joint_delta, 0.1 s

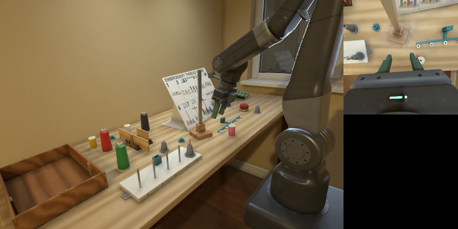R joints 8 6 113 5 43 -12, 401 -103 127, 31 1 -95, 1 -100 -1, 51. Torso joints 330. Base. Camera -32 606 419, 67 -66 -33, -72 -69 -7

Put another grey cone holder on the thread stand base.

R563520484502495475500 B500500500
